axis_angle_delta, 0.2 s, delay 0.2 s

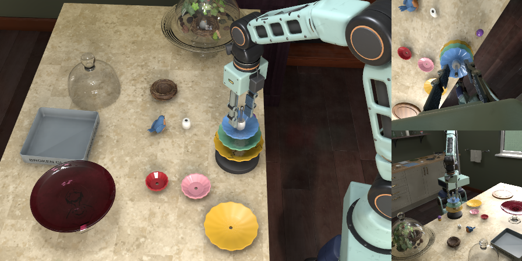R 394 -242 183, 0 0 -100, -59 -81 0, 44. Base. Camera 304 623 1143, 16 -62 -77, -97 -24 0

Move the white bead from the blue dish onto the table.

position: 0.0 0.0 -1.5; rotation: -0.57 -0.82 0.10 0.1
